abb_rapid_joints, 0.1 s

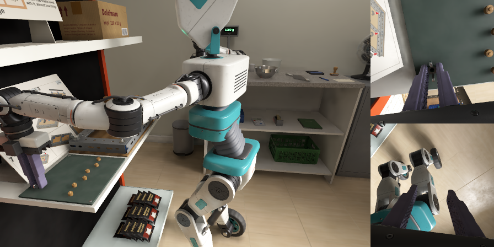R joints 101 81 -74 131 -53 110 -91, 231 -294 107, -26 14 -96, -49 -87 0, 56. L joints 78 93 -71 72 89 -97 -88, 330 672 16, 0 -1 -100, -93 -38 0, 15. Torso joints 316. Base. Camera -322 892 435, 47 -79 -40, -86 -51 -1
T_ROB_R: MoveAbsJ [100.8,81.4,-74.1,131.1,-52.6,110.1,-91.4], vmax, fine, tool0;
T_ROB_R: g_MoveTo 56.2;
T_ROB_L: MoveAbsJ [77.7,92.6,-70.8,72.4,88.8,-96.7,-88.2], vmax, fine, tool0;
T_ROB_L: g_MoveTo 15.2;
Set_torso [316.5];
Set_base [0.0,0.0,0.0];

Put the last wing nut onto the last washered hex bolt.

T_ROB_L: MoveAbsJ [78.1,93.2,-69.9,74.5,88.6,-98.1,-85.4], vmax, fine, tool0;
T_ROB_L: g_MoveTo 0.4;
